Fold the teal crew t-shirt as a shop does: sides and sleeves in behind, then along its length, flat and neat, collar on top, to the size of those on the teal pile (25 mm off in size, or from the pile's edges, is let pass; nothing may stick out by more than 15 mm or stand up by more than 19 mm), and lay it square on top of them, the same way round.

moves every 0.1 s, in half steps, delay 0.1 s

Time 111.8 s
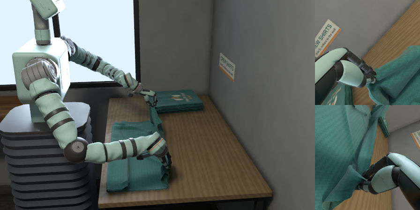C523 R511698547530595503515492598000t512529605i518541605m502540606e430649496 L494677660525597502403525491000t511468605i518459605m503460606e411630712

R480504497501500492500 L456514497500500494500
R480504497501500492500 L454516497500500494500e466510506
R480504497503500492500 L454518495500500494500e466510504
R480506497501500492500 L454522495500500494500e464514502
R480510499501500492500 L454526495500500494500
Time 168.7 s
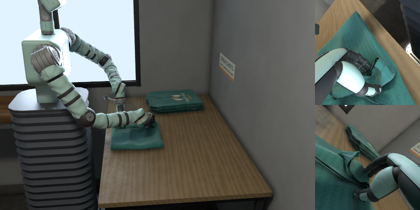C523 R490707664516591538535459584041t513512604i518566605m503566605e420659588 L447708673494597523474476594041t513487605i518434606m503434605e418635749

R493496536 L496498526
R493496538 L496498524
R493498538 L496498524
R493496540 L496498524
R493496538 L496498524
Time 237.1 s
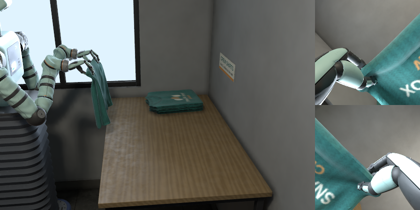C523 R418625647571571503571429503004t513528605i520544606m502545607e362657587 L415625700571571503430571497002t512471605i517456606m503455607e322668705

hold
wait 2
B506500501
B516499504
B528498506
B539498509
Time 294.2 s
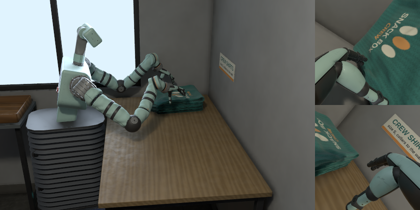C523 R532684702535591523578458546081t513490603i518588605m503590605e464689622 L517687785500600500402500480081t513510603i518411604m503410605e437689780

R511522459511482485500
R513524464511484485500
R511524468510486487500
R509524473509486489500
R509522480507488490500
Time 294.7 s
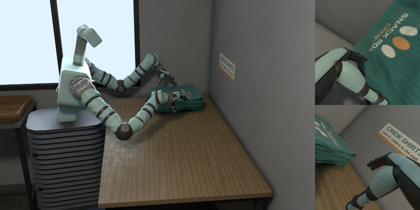C523 R535690693542583536565445553081t513490603i518588605m503590605e457690612 L517687785500600500402500480081t513510603i518411604m503410605e437689780

R506518485506492492500
R503508493504496495500
hold
hold
hold
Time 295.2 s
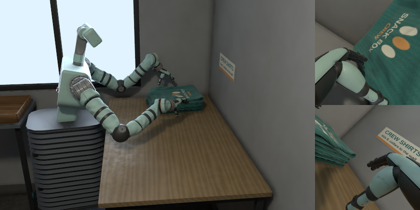C523 R537694690544579542558439554081t513490603i518588605m503590605e454690607 L517687785500600501402500480081t513510603i518411604m503410605e437689780

hold
hold
R497496503
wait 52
Rt505503501i500504499
Rt530522501i501510496m500508499
Rt548548489i503522487m500519495
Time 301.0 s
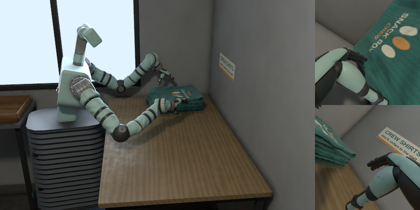C523 R537694690544579542558439554081t521494605i518591603m503591605e455690607 L517687785500600501402500480081t513510603i518411604m503410605e437689780

Rt544570472i504527480m500531487
Rt512576460i503520484m500526487
Rt488558466i502510491m500516489
Ri501506494m500509492
Rt488513492m500506493
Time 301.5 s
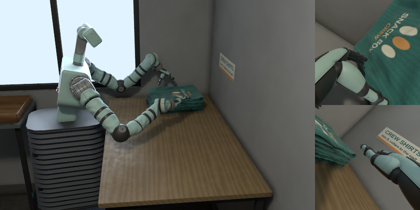C523 R537694690544579542558439554028t557580566i522617585m503623591e455690607 L517687785500600501402500480081t513510603i518411604m503410605e437689780

Rt493504499
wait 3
Rt501500500
Rt501500500
hold
Rt499501500
hold
hold
Rt501500500
Rt500500499
Rt499500500
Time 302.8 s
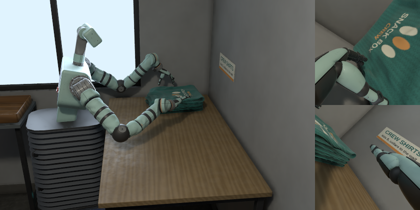C523 R537694690544579542558439554025t547587562i522620582m503628585e455690607 L517687785500600501402500480081t513510603i518411604m503410605e437689780

hold
Rt495502501
Rt501500500
Rt499501500
Rt501500500
Rt501500500
hold
Rt499500500
Rt501499500
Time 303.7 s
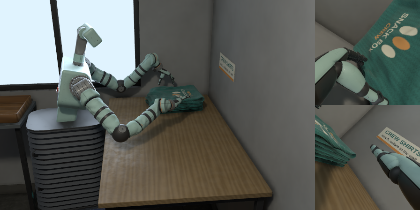C523 R537694690544579542558439554024t547588562i522620582m503628585e455690607 L517687785500600501402500480081t513510603i518411604m503410605e437689780

Rt501500500
Rt501500500
hold
hold
hold
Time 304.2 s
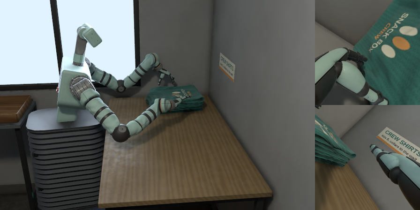C523 R537694690544579542558439554025t548587562i522620582m503628585e455690607 L517687785500600501402500480081t513510603i518411604m503410605e437689780

Rt501500500
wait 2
R505496509497502501500t498501500
R514496519497502503500t497501500
R520496526496504505500
R523496527495506507500t499500500
R524496530494506508500t501499500
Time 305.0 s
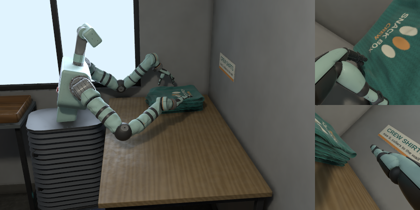C523 R541694694543582539561442554024t545588562i522620582m503628585e459690614 L517687785500600501402500480081t513510603i518411604m503410605e437689780

R525496534492506508500
R525494539492508508500t501500500
R526494541492508509500
R527494544492508509500
R524496545492508509500
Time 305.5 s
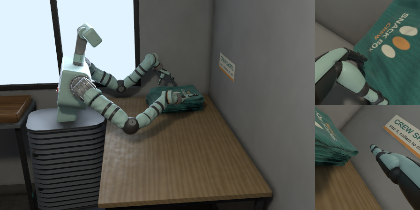C523 R549694704537588531569452554025t547587562i522620582m503628585e468686628 L517687785500600501402500480081t513510603i518411604m503410605e437689780

R522496546492508509500
R521494548492510509500
R516494550491510511500
R512496549491508511500t501500500
R510498548492510509500
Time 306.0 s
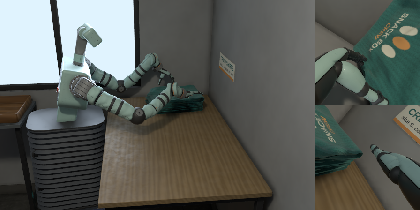C523 R555695717529593521578464551024t547588562i522620582m503628585e475679646 L517687785500600501402500480081t513510603i518411604m503410605e437689780

R509498545492510508500
R505500544494510508500
R504504541494510508500t499500500
R502504538495508507500
R499504532495508507500
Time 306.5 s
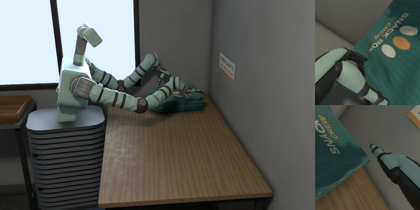C523 R558696729522597512585475546025t548587562i522620582m503628585e476672662 L517687785500600500402500480081t513510603i518411604m503410605e437689780

R499502528498508506500
R499500523498506504500t498501500
R497500512
Rt501500500
R496496498500500500500
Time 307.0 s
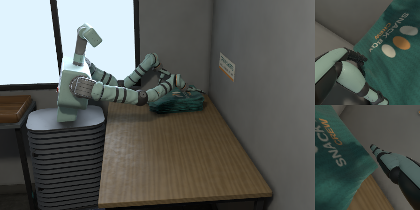C523 R558698735519598509588479542024t546588562i522620582m503628585e476668670 L517687786500600500402500480081t513510603i518411604m503410605e437689780

Rt501500500
hold
Rt500500501
Rt501499500
R495496496
R494496493t499500500
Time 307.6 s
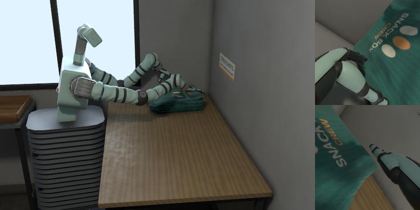C523 R558697735519598509588479542026t549586562i522620582m503628585e476668670 L517687786500600500402500480081t513510603i518411604m503410605e437689780

hold
Rt498501500
hold
hold
Rt501500500
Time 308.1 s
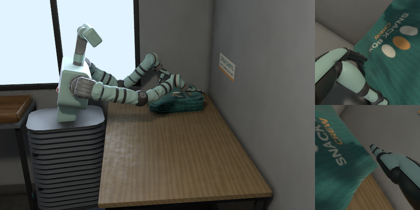C523 R558697735519598509588479542025t546587562i522620582m503628585e476668669 L517687786500600500402500480081t513510603i518411604m503410605e437689780

Rt501500500
R496500498t500500501
R496504498t499500500
R496506498
R494506498
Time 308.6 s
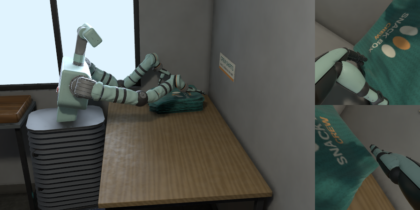C523 R558699735519598509588479542025t546587562i522620582m503628585e476669669 L517687786500600500402500480081t513510603i518411604m503410605e437689780

R494508498
R495510496
R495512496
R496514498
R496514498
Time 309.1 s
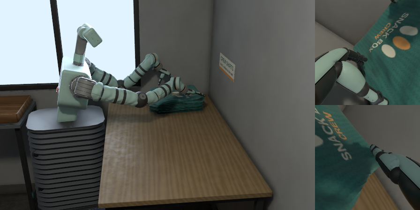C523 R558702734519598509588479542025t547587562i522620582m503628585e475670669 L517687786500600500402500480081t513510603i518411604m503410605e437689780

R495512496
R495512496
R494510498
R494510498
R496508498
